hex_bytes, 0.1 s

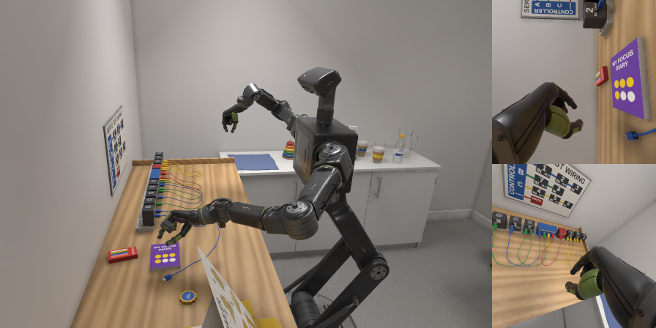R -68 451 1692, -4 100 -4, -91 -2 42, 7, tips 15 31 125, 15 63 125, 7 44 74, -10 40 66, -21 39 59. L -252 654 1014, -61 58 -54, 77 27 -58, 13, tips 14 -27 124, 15 -67 126, 7 -44 74, -10 -40 66, -22 -39 59. Base. Camera 781, 1 35 94, 100 -3 0

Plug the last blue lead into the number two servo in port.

800800800800800800EE080080080080080080080080080080080080080080080081E89B81B7F282D8AADD4800800800800800800800800800800800800800800800800800800
